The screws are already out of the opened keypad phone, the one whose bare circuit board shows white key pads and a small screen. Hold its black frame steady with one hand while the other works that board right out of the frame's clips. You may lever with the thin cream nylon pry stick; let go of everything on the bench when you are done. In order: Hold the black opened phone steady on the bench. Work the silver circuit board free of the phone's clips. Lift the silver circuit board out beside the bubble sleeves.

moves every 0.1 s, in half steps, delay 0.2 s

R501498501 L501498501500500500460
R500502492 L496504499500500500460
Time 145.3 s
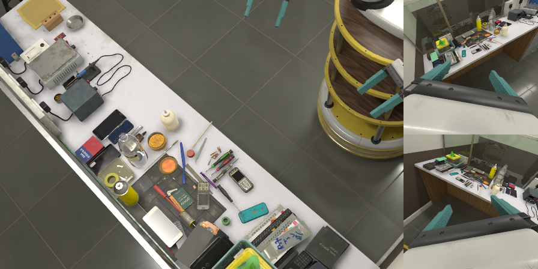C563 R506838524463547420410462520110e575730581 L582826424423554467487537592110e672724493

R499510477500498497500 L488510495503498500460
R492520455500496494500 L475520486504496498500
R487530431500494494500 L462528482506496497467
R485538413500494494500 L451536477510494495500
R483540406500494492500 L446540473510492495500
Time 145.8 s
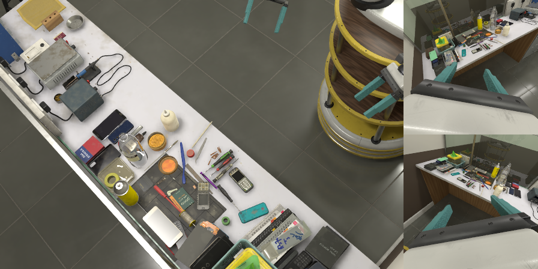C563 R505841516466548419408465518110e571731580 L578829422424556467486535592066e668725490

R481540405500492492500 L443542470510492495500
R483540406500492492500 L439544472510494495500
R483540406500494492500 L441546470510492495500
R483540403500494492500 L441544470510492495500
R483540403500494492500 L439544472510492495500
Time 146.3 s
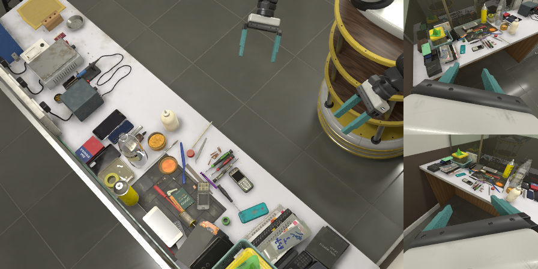C563 R500853490476550417404473511110e554741571 L561841414429562468481527595064e652730476

R483540406501492493500 L441544470510492495500
R483540406501492493500 L441544470510492495500
R483540406498494493500 L441544470510492495500
R481540405498494493500 L441546470510492495500
R481540405500492492500 L441546470510492495500
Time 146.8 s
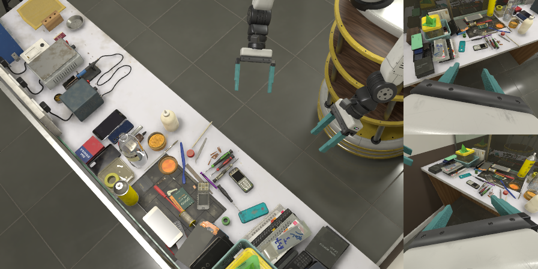C563 R495864466485552416402480504110e539754557 L546853406434568470476519595064e635740465

R481540405500492492500 L441544470510492495500
R482540407500494492500 L439544472511492497500
R482540407500494492500 L439544472511492497500
R480540406500494492500 L441544470510492495500
R481540405498494493500 L441542470510494495500
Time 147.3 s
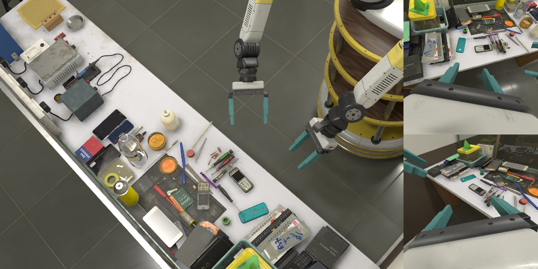C563 R489877436497552415401489497110e530773540 L526868397440575472469510594064e627756448

R481540405498494493500 L441542473510494495500
R480540409501494493500 L446540473508492497500e458590472
R482536413501494493500 L449536478508494497500e455582484
R487528431500496494500 L461528483506496497500
R492520455498498496500 L471518490504496498500
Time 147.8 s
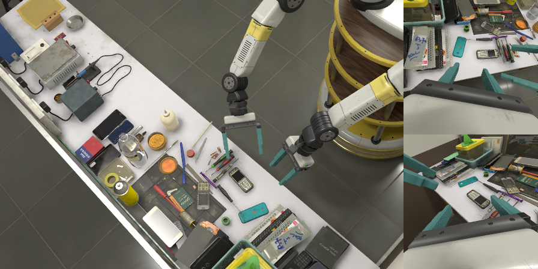C563 R484888412506552415401497490110e529797519 L511879389445580476463503593064e621780434

R495508476 L486508495
R500500492499500501500 L496502499
hold
hold
hold
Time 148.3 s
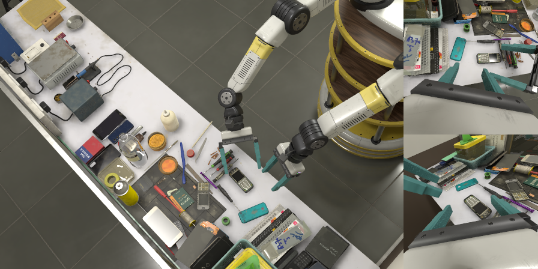C563 R482893400511552415401500488110e532814510 L505884386447582477461500592064e615791433

hold
hold
R503496506 L503496503
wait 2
L503498503
hold
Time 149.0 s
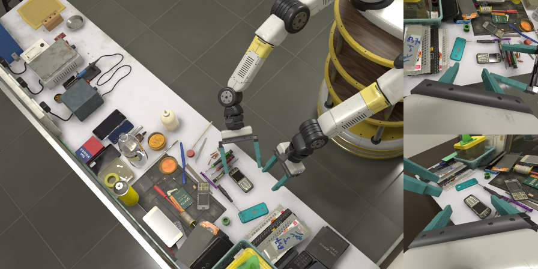C563 R482892400510552415401500488110e532813510 L505884386447582477461500592064e615791433

R503498500
R502508491500502500500
R505518480
R504528474500504500500
R503530476500504500494
R502526483
R504518493499502501479
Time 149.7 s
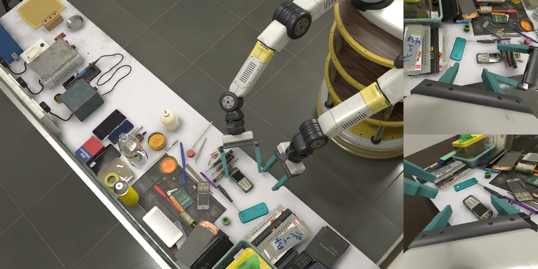C563 R482896396509552415401500489110e534820507 L505884386447582477461500592064e615790433

R505510507
R504500517500500500488
R505500521 L500498503
R507498520500500500489
R507498520
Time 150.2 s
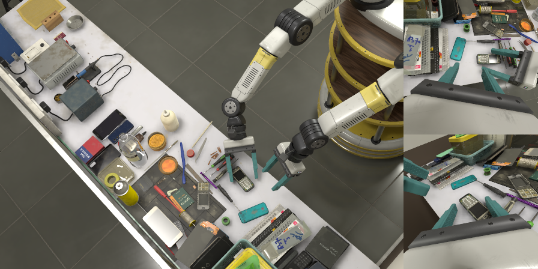C563 R482901395508552415400500491079e534825506 L505884386447582477461500592064e615790433

R508496518500500500490
R509498517
R511498515500500500492
R510498512
R510498512500500500496
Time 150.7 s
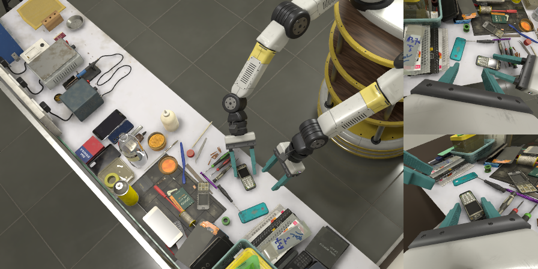C563 R483901399508552415400499490058e532819509 L505884386447582477461500592064e615791433

R506498511
R503496508
hold
hold
R501498501499500499460
